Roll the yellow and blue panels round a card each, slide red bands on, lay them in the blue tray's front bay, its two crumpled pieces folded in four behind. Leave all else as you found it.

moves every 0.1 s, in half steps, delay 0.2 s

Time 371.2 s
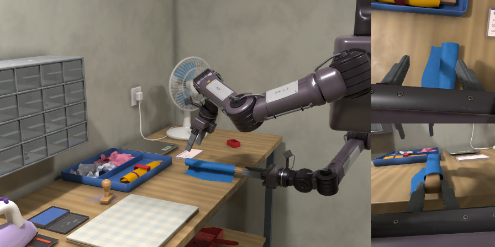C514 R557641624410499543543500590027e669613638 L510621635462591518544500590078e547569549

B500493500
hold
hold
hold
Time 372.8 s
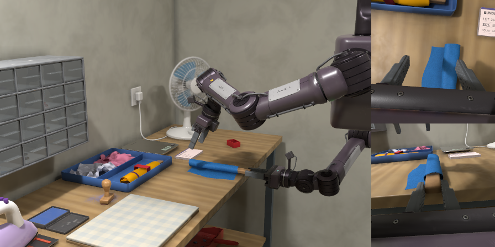C514 R559645629410499544544500590027e671613641 L511621638463591518544500590078e549569553

R502508502
hold
hold
hold
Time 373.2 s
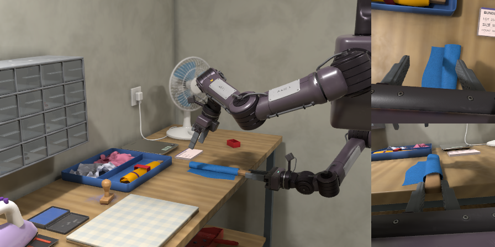C514 R560647630410500544544500590027e671613641 L511621638463591518544500590078e549569553

R502498500500500500517
hold
hold
hold
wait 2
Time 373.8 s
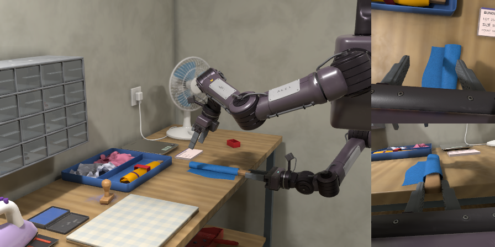C514 R560647630410500544544500590043e671613641 L511621638463591518544500590078e549569553

R502500498485500507500
R502500498450500526500
R502498498419500541500
R502498498410500546500
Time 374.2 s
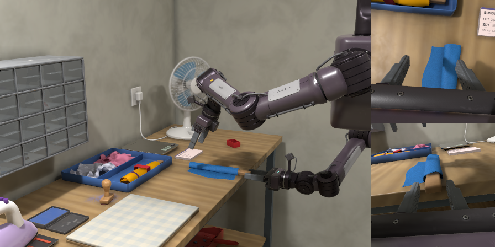C514 R560647630410500544543519588044e672613640 L511621638463591518544500590078e549569553

R502498500410500546500
R502498500408500546500
R500498498408500546500
R500498498408500546500
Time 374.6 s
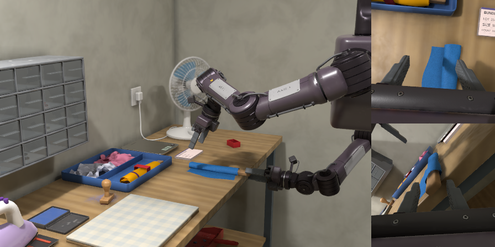C514 R560647630410500544525583551044e677612635 L511621638463591518544500590078e549569553

R502500500408500546500
R502498500408500548500
R502498500408500548500e510496475
R502498498408500546500
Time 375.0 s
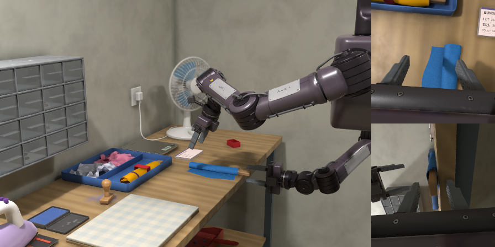C514 R560647630410500544492598483044e681611629 L511621638463591518544500590078e549569553

R502500498410500546500
R502500500408500546500
R502498500408500546500
R502498498408500546500
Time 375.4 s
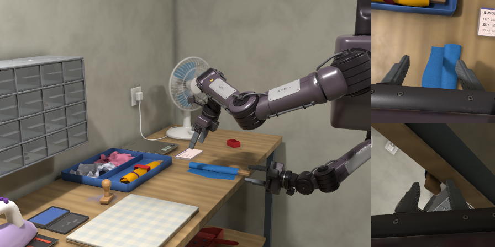C514 R560647630410500545463556426044e684610623 L511621638463591518544500590078e549569553

R500500498423500539500
R498498500460500521500
R498498502
hold
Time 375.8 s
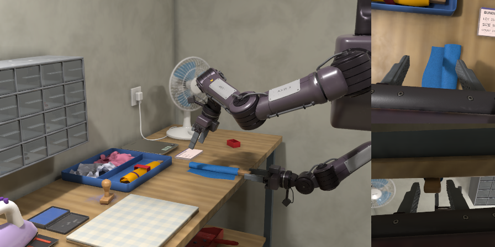C514 R559647630411500545455500411044e686608616 L511621638463591518544500590078e549569553

R500500500500500500500
R502500498500500500493 L502498498
hold
hold
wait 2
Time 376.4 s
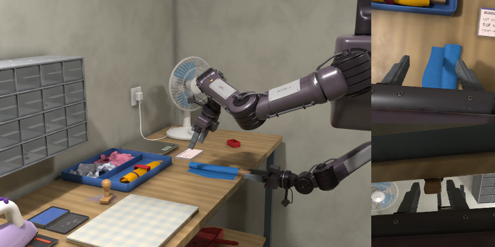C514 R559647630411500545455500411044e686608616 L511621638463591518544500590078e549569553

R502498500500500500493
hold
R502498498500500500493
hold
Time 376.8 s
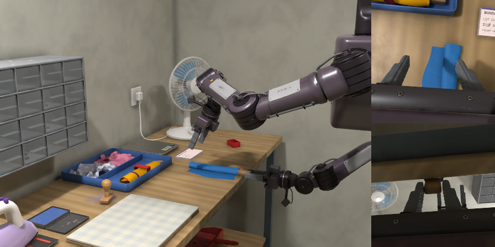C514 R559647630411500545455500411030e686608616 L511621638463591518544500590078e549569553

hold
R500500500500500500493
hold
hold
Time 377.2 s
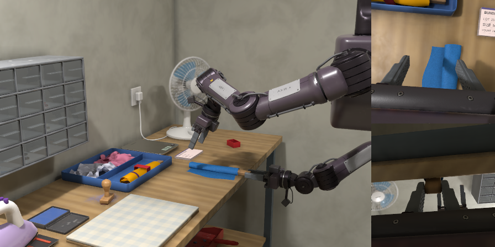C514 R559647630411500545455500411027e686608616 L511621638463591518544500590078e549569553

R502498498
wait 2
R502498498512500495500
R500498498525500486500
R500496498533500483500
R500496496533500483500
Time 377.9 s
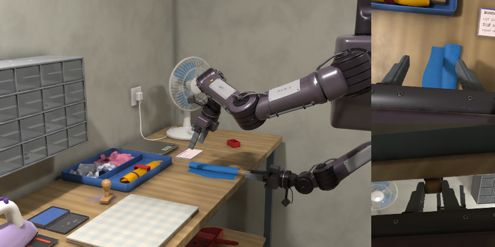C514 R559647630411500545455507411027e685609617 L511621638463591518544500590078e549569553

R499496494533500483500
R499496494533500481500
R499496494533500481500
R499498494533500483500
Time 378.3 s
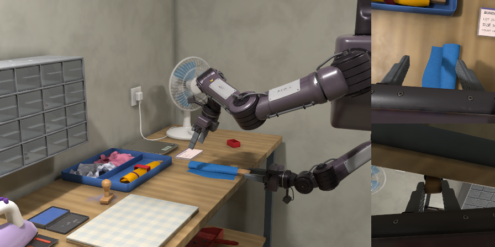C514 R559646629411500545458535416027e684609620 L511621638463591518544500590078e549569553

R498498494533500483500
R498498494533500481500
R499498494533500481500
R499498494533498481500
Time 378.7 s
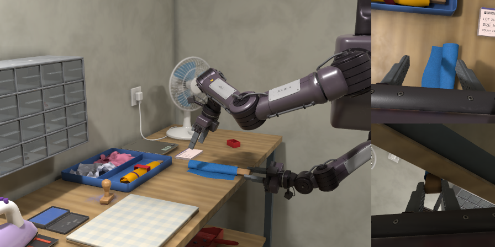C514 R558646628411500545464560428027e683610622 L511621638463591518544500590078e549569553

R498498494533500481500
R497498492533500483500
R497498492533500483500
R497498492531500483500
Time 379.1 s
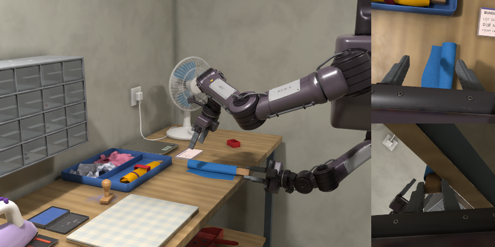C514 R558645627411500545473580446027e681611623 L511621638463591518544500590078e549569553

R497498492531500483500
R497498492533500481500
R499500492533500481500
R498500494533500483500
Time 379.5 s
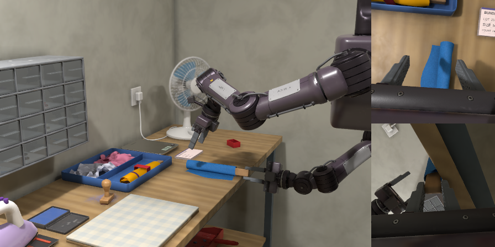C514 R557645625411500545484593468027e679612625 L511621638463591518544500590078e549569553

R497500492533500483500
R497500492533500481500e485506513
R497500492533500481500
R498500494533500483500
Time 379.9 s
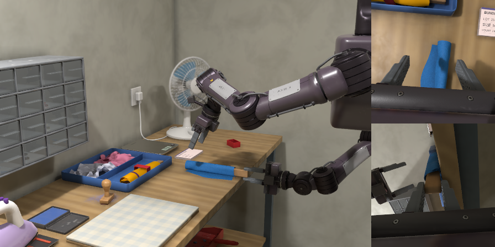C514 R556645624411500545497600493027e676613626 L511621638463591518544500590078e549569553

R497500492531500483500
R497498492531500481500
R499500492533500481500
R499500492533498481500
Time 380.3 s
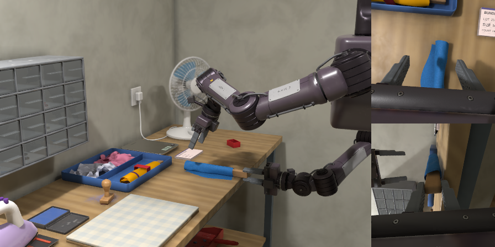C514 R555645622411500545509598519027e674613627 L511621638463591518544500590078e549569553

R497500492533498481500
R498500494533500481500
R497502492531500481500
R497502492531500481500
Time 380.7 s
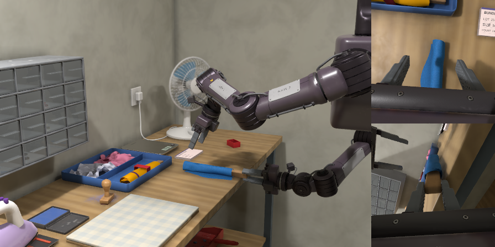C514 R555645621411500545522588543027e671614629 L511621638463591518544500590078e549569553

R498502494533500481500
R498502494533500481500
R497502492531500481500
R498502494531500481500
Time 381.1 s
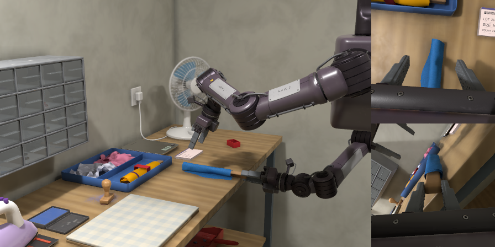C514 R554645619411500545532571563027e669614629 L511621638463591519544500590078e549569553

R499502494533500481500
R499504494533500481500e497500490
R500504496531500483500
R500504496531500483500
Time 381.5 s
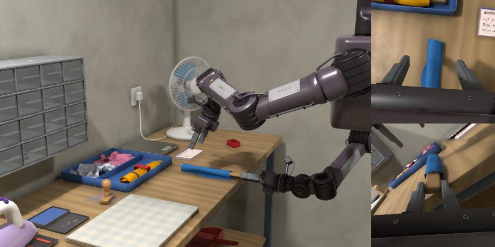C514 R553646618411500545539548579027e667614628 L511621638463591518544500590078e549569553

R499502494533500481500
R500502496533500481500
R500502496533500481500
R500504496531500483500
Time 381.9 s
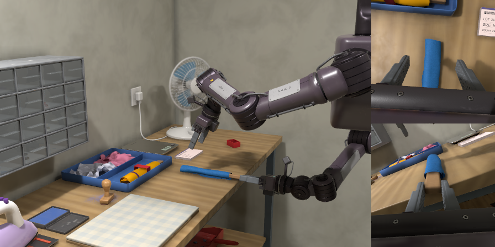C514 R553646617411500545544521587027e666615629 L511621638463591519544500590078e549569553

R500502498521502488500
hold
hold
hold
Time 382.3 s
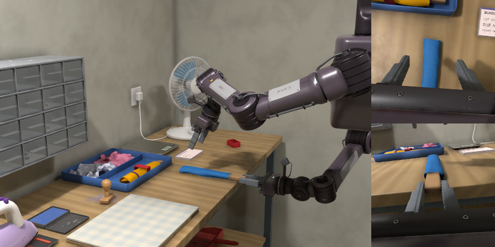C514 R553647617411500545545500589027e664615629 L511621638463591518544500590078e549569553

hold
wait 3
R502496500500500500500
R500494500
R496496502
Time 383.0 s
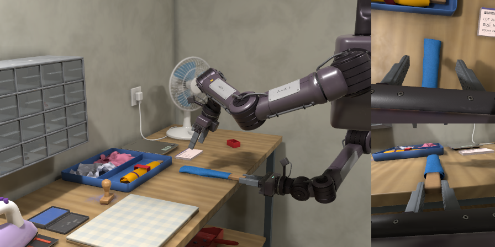C514 R553647617411500545545500589027e664615629 L511621638463591519544500590078e549569553

R492496505
R490498505
R490498505
R492498505
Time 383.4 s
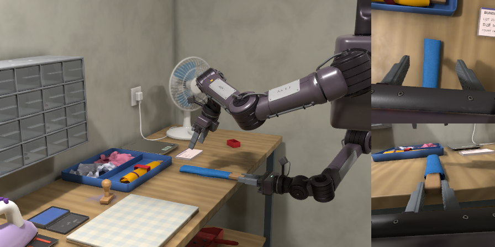C514 R551646618411500545545500589027e663615629 L511621638463591518544500590078e549569553

R492498505
R492498505
R492498505
R492498503
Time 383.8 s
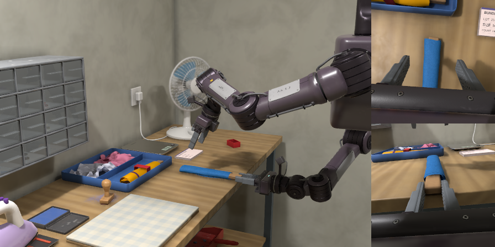C514 R549646619411500545545500589027e662615629 L511621638463591519544500590078e549569553

hold
R500498500
hold
hold
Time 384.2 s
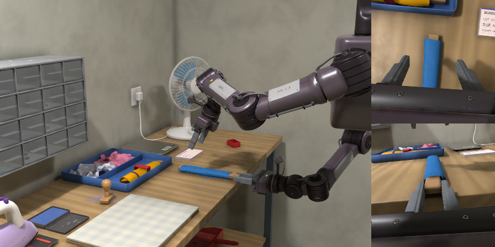C514 R547646619411500545545500589027e661615630 L511621638463591518544500590078e549569553

hold
R502500500500500500519
hold
hold
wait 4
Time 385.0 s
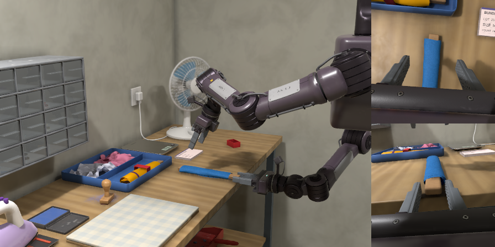C514 R548646619411500545545500589046e661615630 L511621638463591518544500590078e549569553

hold
R510496495
R519492492500500500504
R535488491
R546484496500500500506
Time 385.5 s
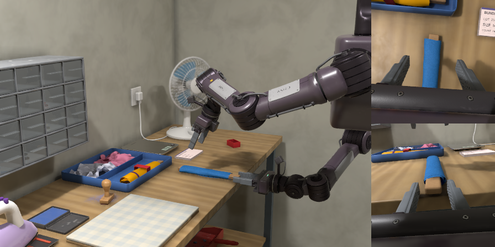C514 R549646619411500545545500589046e663615630 L511621638463591518544500590078e549569553

R546482522498506496500
R536480551493514491500e540492517
R530478570491516489500e538492521
R528480576491516489505
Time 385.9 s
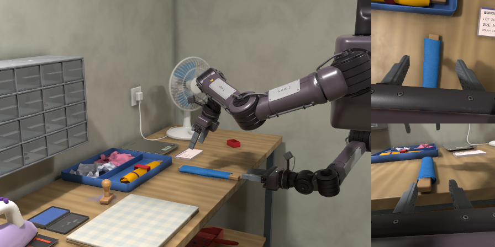C514 R558642624413505550550501587052e671614634 L511621638463591519544500590078e549569553

R527480580493516489500
R527478580493518489500
R529478580491518487500e506490546
R527480580491518489504e486488569
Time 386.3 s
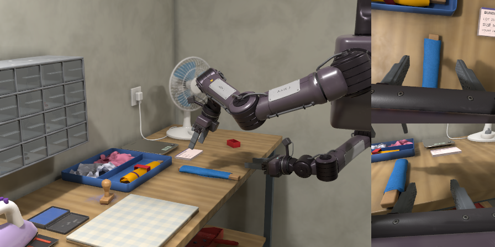C514 R564638641421516559560501580057e678611640 L511621638463591518544500590078e549569553

R521484579491516489500e478486570
R513488581491516489500e486486553
R505494582491516491500e502492524
R499498582489516493500e512498499
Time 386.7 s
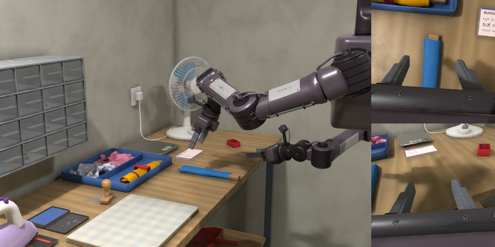C514 R568634659431527567569500572061e675608654 L511621638463591518544500590078e549569553

R497500583489516493500e509500493
R495502583491514493500e497498506
R495504583491514493500
R495502583489516493500e479492534
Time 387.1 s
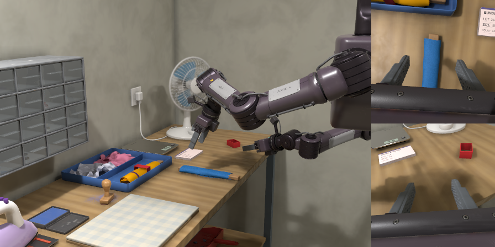C514 R567635678441536572577501564061e677607655 L511621638463591519544500590078e549569553

R495500583489516493500e477490538
R495500583489514493500
R497500581489514493500e481490532
R497500579489514493500e477482540
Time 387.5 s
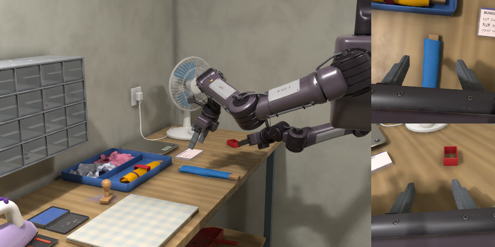C514 R565636697451545575584502554061e673605662 L511621638463591518544500590078e549569553

R496500571491512493500e479486532
R497500560494510495500e483494515
R497498540494508497500e487496509
R500496522496506498500e489494509
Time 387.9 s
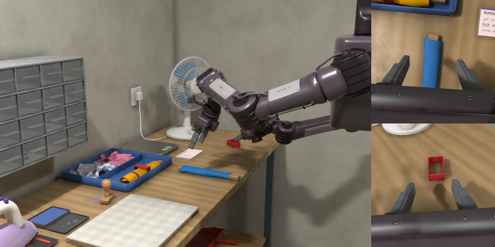C514 R564636713461553576589500546061e670603668 L511621638463591518544500590078e549569553

R501496508
hold
hold
R502498498
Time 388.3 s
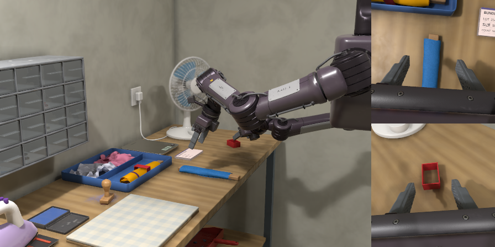C514 R564636717464555576590500543061e669602670 L511621638463591518544500590078e549569553

hold
R500500500
R496504504
R491510511500498500497
R486516519
R484520527
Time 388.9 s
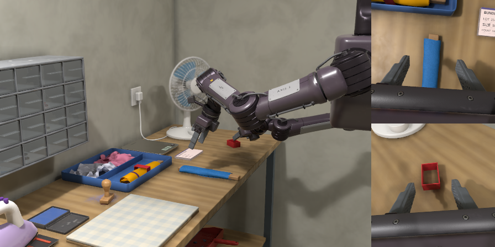C514 R563637718463555575590501543061e668602669 L511621638463591518544500590078e549569553

R482522530500498500500
R482524528
R484522527
R488518523500500500497
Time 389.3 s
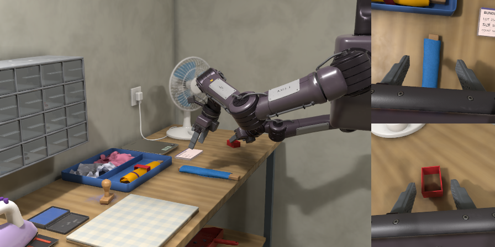C514 R559643724463555575590500544058e665604668 L511621638463591518544500590078e549569553

R491512515
R497504506
R500500502
hold
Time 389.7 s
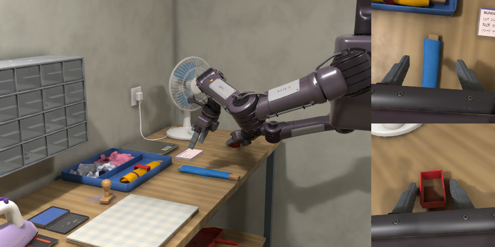C514 R557646729463555575590500544055e662604667 L511621638463591518544500590078e549569553

hold
hold
R502498496502500500497
hold
hold
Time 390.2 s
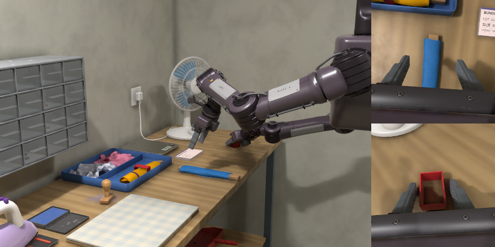C514 R557647729463555575590500544055e662604667 L511621638463591518544500590078e549569553

hold
R502496498500500500497
hold
R502498498500500500497
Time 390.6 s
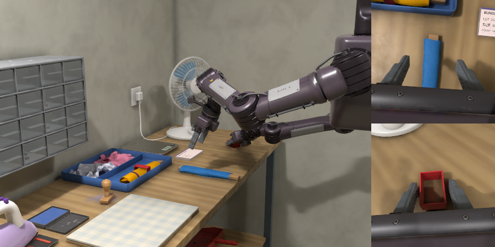C514 R557647729463554575590500544049e662604667 L511621638463591518544500590078e549569553

hold
R500498498500500500497
hold
R502496498500500500497
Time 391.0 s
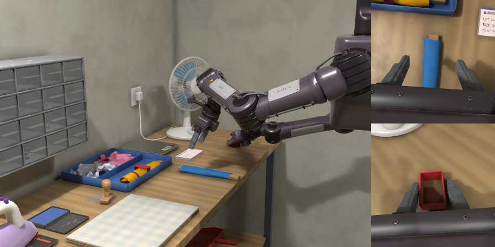C514 R557647729463555575590500544043e662604667 L511621638463591518544500590078e549569553

hold
R502498498500500500497
hold
R500498498500500500497
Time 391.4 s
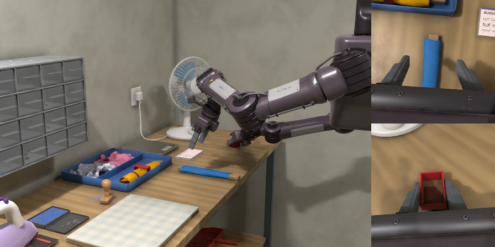C514 R557647729463555575590500544038e662604667 L511621638463591518544500590078e549569553

hold
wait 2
R502492496
R503482492
R507468489
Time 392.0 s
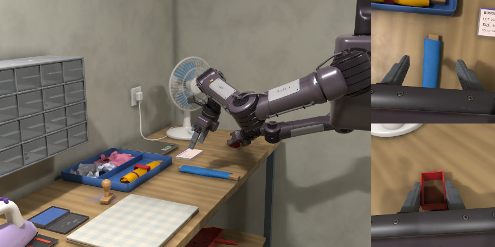C514 R557646729463555575590500544038e662604667 L511621638463591518544500590078e549569553

R509456485
R509450483e506498505
R507454483
R505464490
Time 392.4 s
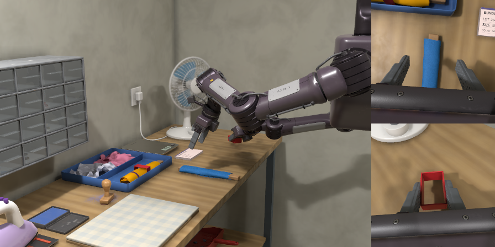C514 R558638726463555575589500545038e665603669 L511621638463591518544500590078e549569553

R503476492498500504500
R505486484490504521500
R506492475479510540500
R507490469472512549500
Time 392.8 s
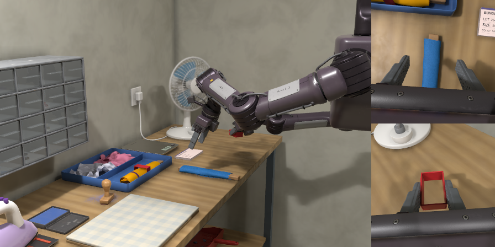C514 R559633724460555573590508543038e667603668 L511621638463591518544500590078e549569553

R511490465470512549500e527532417
R513490463468512547500e523528412
R515490461466510545500e519522414
R515488459465510543500e515516414
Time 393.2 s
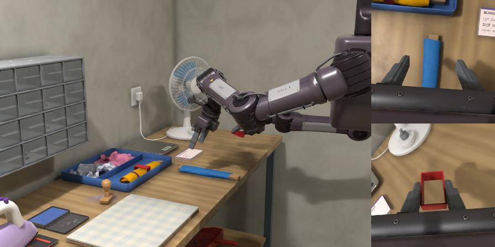C514 R561631717447554565583548528038e674610651 L511621638463591518544500590078e549569553

R516488454463510541500
R518486450461510539500
R520486448459510540500
R520486446457510538500
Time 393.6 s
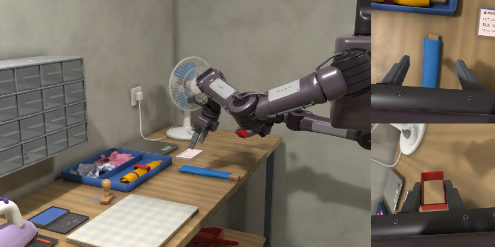C514 R564629708434552554565576504038e678612632 L511621638463591518544500590078e549569553

R519486444457508536500
R517488440455508534500
R513494437453508534500e497490438
R507502435453508532500e493488442
